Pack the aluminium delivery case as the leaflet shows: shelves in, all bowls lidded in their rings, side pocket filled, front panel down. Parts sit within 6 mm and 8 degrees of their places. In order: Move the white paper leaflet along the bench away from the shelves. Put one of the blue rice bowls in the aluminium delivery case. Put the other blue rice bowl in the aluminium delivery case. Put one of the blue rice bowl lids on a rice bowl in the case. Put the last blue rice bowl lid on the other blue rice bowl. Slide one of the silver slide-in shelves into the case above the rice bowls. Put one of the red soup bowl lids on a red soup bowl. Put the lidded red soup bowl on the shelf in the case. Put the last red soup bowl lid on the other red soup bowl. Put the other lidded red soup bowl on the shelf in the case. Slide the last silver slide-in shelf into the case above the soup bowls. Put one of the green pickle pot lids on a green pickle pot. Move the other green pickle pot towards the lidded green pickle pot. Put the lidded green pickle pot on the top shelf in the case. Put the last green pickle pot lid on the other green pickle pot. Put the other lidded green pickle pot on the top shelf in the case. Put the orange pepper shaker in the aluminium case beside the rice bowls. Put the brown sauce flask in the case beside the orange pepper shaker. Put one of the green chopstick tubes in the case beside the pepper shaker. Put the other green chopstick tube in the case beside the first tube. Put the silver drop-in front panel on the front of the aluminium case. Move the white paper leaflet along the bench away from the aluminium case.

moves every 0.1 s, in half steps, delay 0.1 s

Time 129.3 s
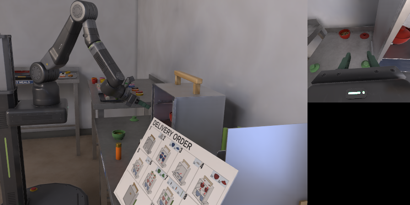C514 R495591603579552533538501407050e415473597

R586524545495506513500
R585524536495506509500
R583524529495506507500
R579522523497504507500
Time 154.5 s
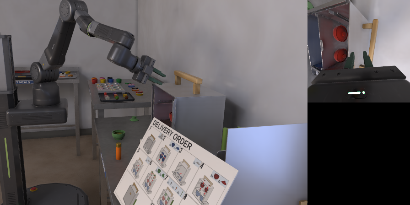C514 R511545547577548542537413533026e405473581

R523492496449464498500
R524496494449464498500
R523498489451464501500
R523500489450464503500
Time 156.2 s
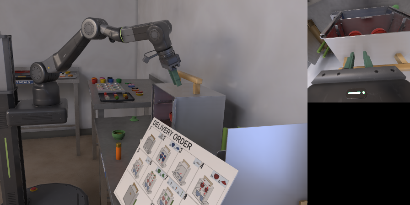C514 R526549537539591511474500596026e429492587

B501492500
B502482500
B504473500
B505464500
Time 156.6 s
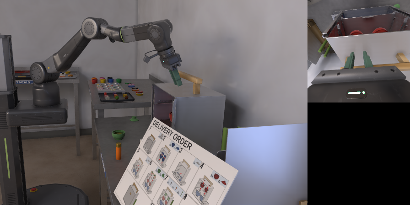C514 R527548534540591510474500597026e430492584

B506457500
B507450500
B507444500
B508439500
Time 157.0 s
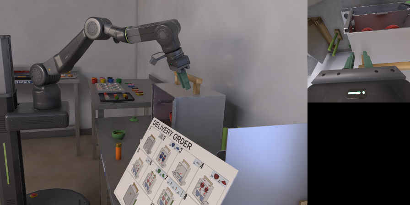C514 R535549517540591511474500597026e437492567

B508436500
B509434499
B509433499
B509433500
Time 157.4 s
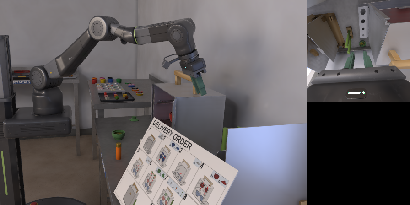C514 R546549491539591511474500597026e448492541

B508434500
B508437500
B508442500
B507448500
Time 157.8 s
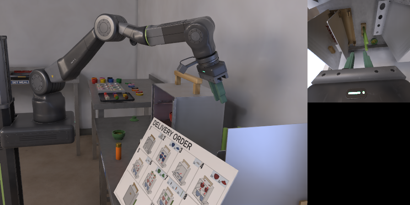C514 R557549464539591511474500597026e459492515

B506454500
B505461500
B504469500
B503478500
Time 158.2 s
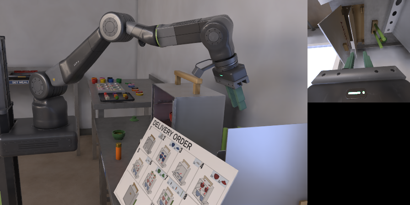C514 R565549445540591511474500597026e467491496

B502487500
hold
hold
R497512503 B500500500
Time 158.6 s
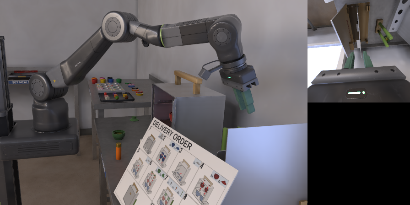C514 R568549439539591511474500597026e470491489

R497530501
R499542502
R498542506
R497542507
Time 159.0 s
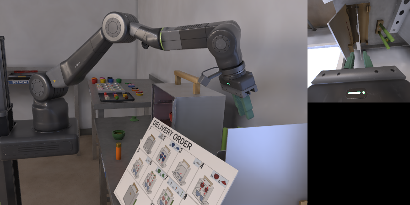C514 R568554439539591511474500597026e470492489

R496542505
R496544505
R498544506
R498538506
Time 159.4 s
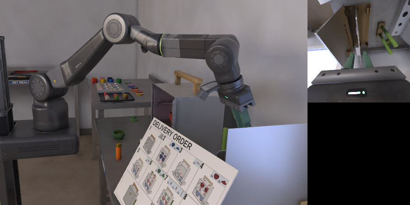C514 R568564440540591511474500597026e471493489

R497530503
R497516503
hold
R497496501
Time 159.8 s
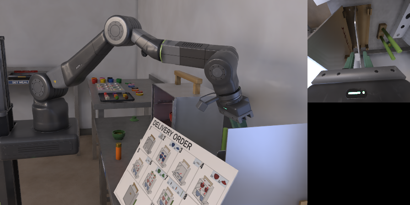C514 R568571441539591511474500597026e472494489

hold
hold
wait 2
R503510503
R509526503
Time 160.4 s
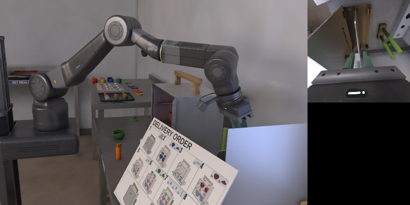C514 R568571441540591511474500597026e472494489

R515538506
R517542506500498500500
R519542507
R517542506
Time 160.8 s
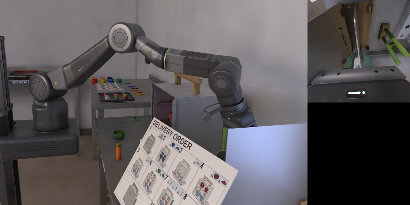C514 R572580441539591511473500596026e475500489

R513534505
R509526503
R507520505
R505514504
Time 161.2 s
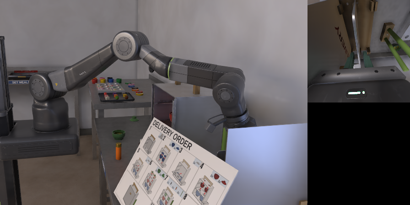C514 R575588442539591511473500596026e479506488

R501506503
hold
R497498501
hold
R497498501500500500474
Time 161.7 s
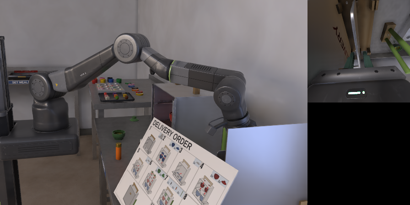C514 R576589442539591511473500596026e480508488

hold
hold
hold
hold
hold
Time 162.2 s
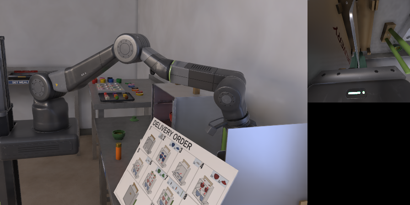C514 R576589442539591511473500596003e480508488

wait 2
R497478501
R497460501
R499444502
R497442503
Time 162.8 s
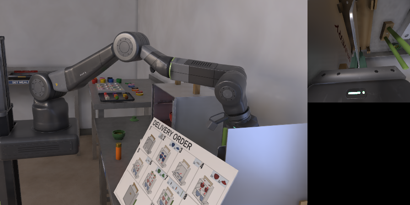C514 R576584442539591511473500596003e479507488

R497438503499500497500
R495438502
R489430502499500497500
R481422506498500495500
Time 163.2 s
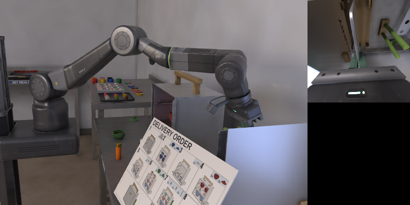C514 R575572443539591511473500596003e477502490

R476416508498502493500
R474414507498502493500
R472414507498500495500
R471414508496500494500
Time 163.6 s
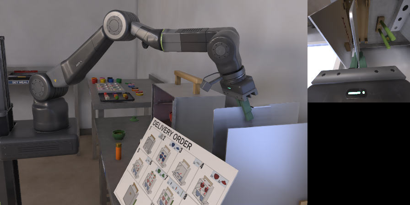C514 R571554444543590509474503597003e471490492

R465410513496502492500
R456404516496502492500
R448402515496500492500
R445404516498500493500
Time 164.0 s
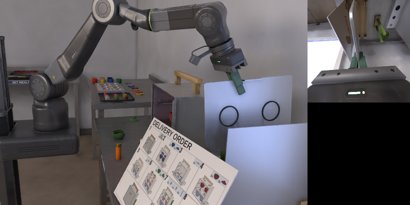C514 R563535446547588506475507597003e461477497

R440406518498502493500
R434410522496502492500
R427414524496502494500
R423418523498502495500
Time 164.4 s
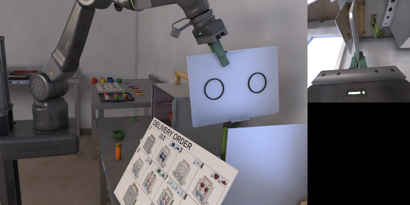C514 R549515450552585503477510597003e446463503

R418426525498502495500
R413434527498504495500
R408442530
R403450530499504497500
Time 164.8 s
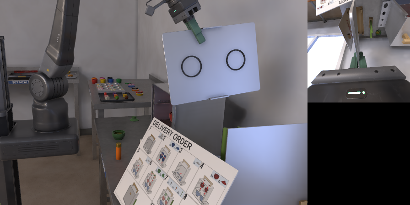C514 R532500455555584500479513597003e428452511

R399464531501504498500
R396476532500504500500
R394492531501506503500
R394506533503506503500
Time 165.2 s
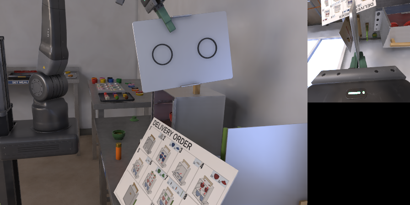C514 R510494462555584499483513598003e408445521

R396522532504506506500
R400538529507506509500
R406554529510508512500
R415562528512510513500
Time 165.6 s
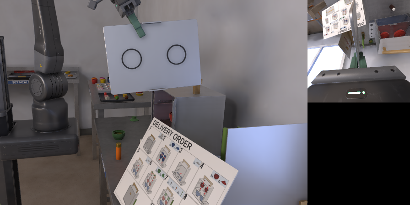C514 R487500468550587500487508599003e391443530

R430564534521518512500
R447562540530524511500
R460556543534528511500
R469550544537532510500
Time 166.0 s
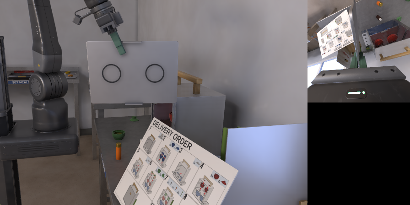C514 R473515476543590509502489599003e384443535

R475546544537532510500
R477544545539532510500
R481542544538532512500
R483540541537532514500
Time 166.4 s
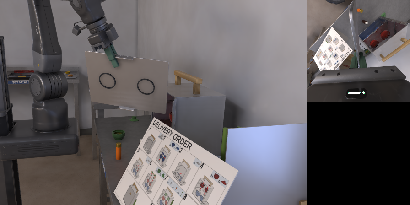C514 R468525485540588525528463589003e384443536

R483540541537532514500
R483538541537532516500
R485536539536530518500
R486534537536530518500
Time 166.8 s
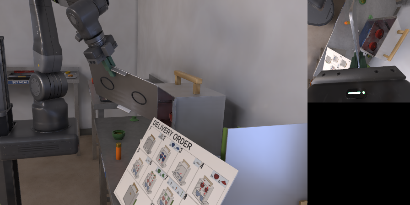C514 R464534494537584540553446565003e386443534

R489534536536530518500
R489530536535530520500
R489530534537528520500
R489528534537528520500
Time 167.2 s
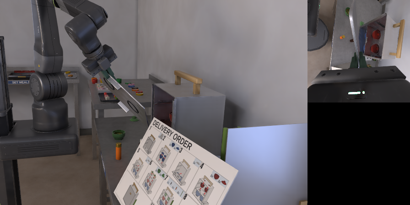C514 R462541502536577553573441535003e390443531

R492526533537528522500
R493524531534528523500
R493524530534526523500
R494524528536526524500
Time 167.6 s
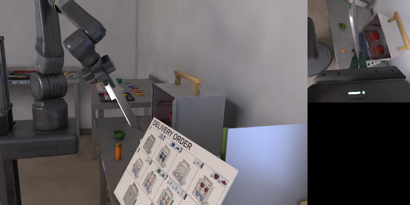C514 R460548509536567565587450503003e396443526

R497522526537526527500
R497520526537526527500
R497520525535524526500
R498518523535524526500
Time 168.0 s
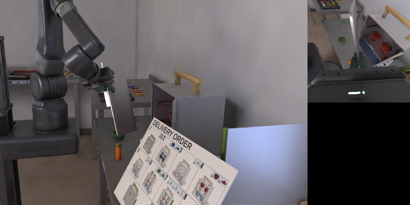C514 R459553514538555574592472474003e403445518

R500518522534524528500
R499518519536522529500
R499518519536522529500
R503516516536522529500
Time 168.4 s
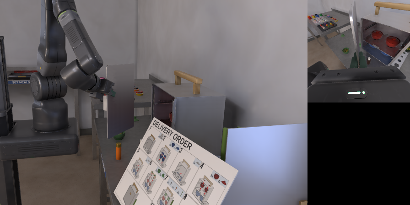C514 R459557519541543581589502454003e411447509

R503516516536522529500
R503518514536520529500
R504518512536520529500
R505518510536520529500
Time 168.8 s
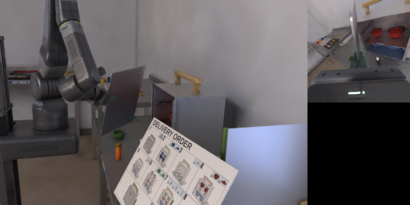C514 R460561522546530583576535445003e419452499

R505518510536520529500
R505518508536518529500
R506520507538518529500
R504520506537518531500
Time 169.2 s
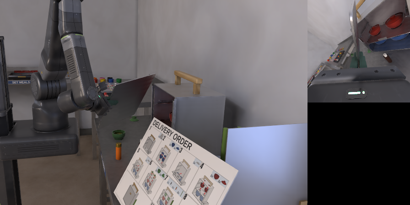C514 R462565523553518583557565449003e427460487

R504522506536516529500
R505522504535516526500
R506522502533514525500
R503520503530512524500
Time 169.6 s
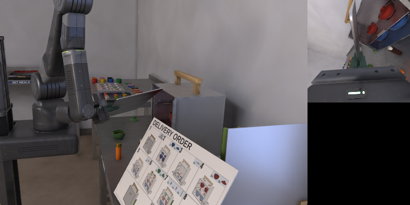C514 R463571524561509579534587464003e435470475

R500514504519508513500
hold
R499498502
hold
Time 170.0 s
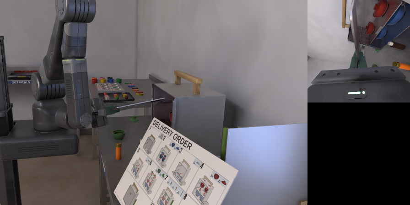C514 R463573524564506577524593472003e438477469

R499498502503500499500
hold
R500504500509502505500
R502514501520508514500
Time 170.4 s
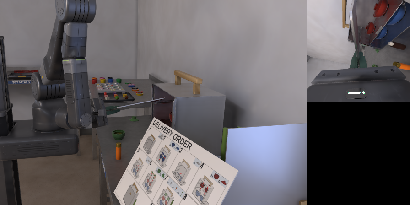C514 R463573524564505577524593474003e438477469

R504522501528512521500
R503524503531512525500
R503520503526510521500
R501516503520508514500
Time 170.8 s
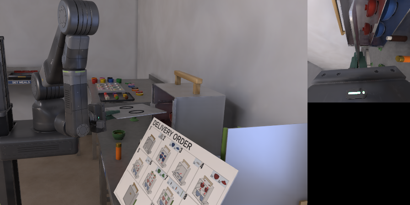C514 R464578524570501572506599492003e442486462

R499510502514506509500
hold
R499498502
hold
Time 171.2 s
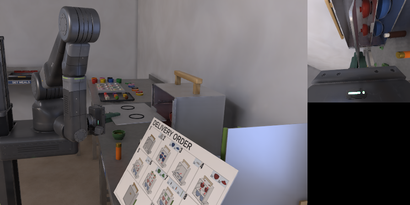C514 R465580524572500569500600500003e443491458

hold
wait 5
R501500503
hold
hold
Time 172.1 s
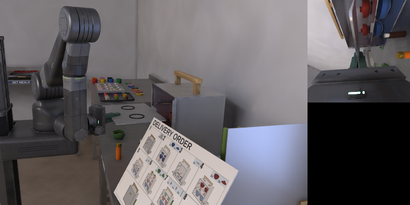C514 R465580524572501569500600499003e443491459

hold
R501498503
R506498502
R509498503
R509498505
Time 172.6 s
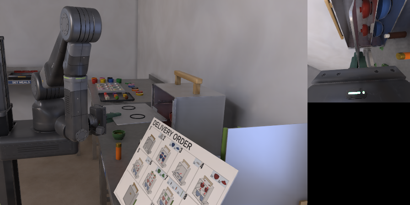C514 R466580524572501569500600499003e444491459

R509498505503500499500
R509498503
R509498503
R509498505
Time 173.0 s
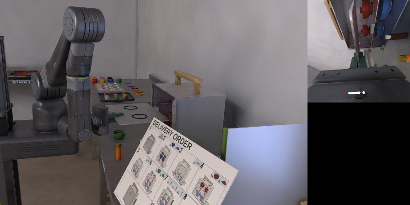C514 R468580525572500569500600500003e446491461

R509498505
R509498505
R509498503
R509498503
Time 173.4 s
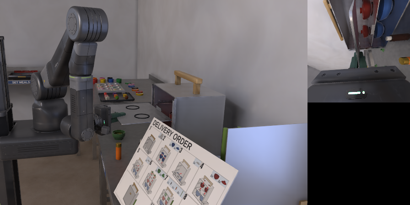C514 R470580526572500569500600500003e448491463

R507498503501500498500
R507498503
R508498501
R508498496
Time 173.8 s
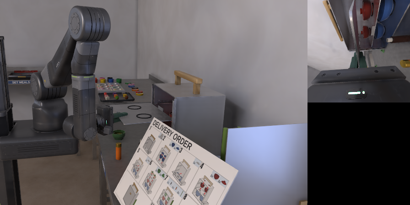C514 R472580526572500569500600500003e449490464

R507498494
R504498495
R504498500501502498500
R507498503501506498500
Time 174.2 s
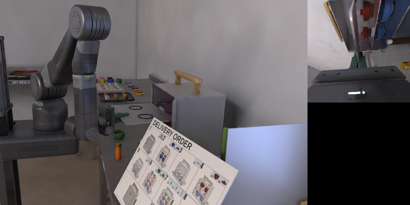C514 R474580525572500570500600500003e449489465

R509498505
R510498508501506498500
R508498507501508498500
R508498507
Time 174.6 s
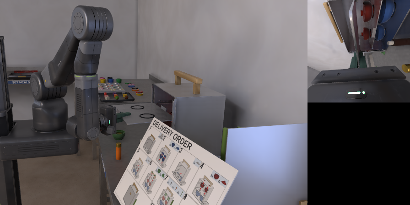C514 R476580526573500568501600500003e451490466

R508498507502506501500
R508498507
R508500507500506500500
R505500508
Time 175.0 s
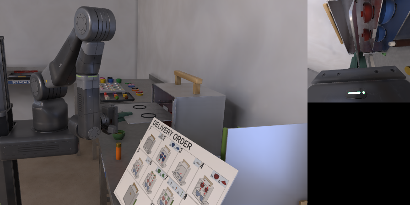C514 R477580528575500566500600500003e453490467

R505500508500504500500
R507500509500504500500
R507498509
R507498509500502500500
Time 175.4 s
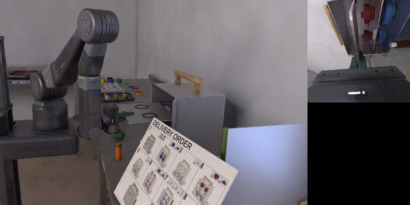C514 R479580529577499564501600501003e455492468

R504498508
hold
hold
R514500507
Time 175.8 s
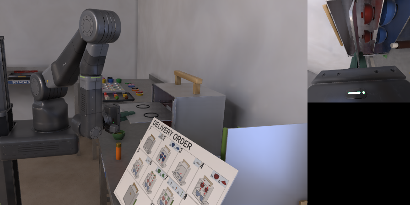C514 R480580530577499564501600500003e456492470

R534500513
R547498517
R549498516499500502500
R551500517
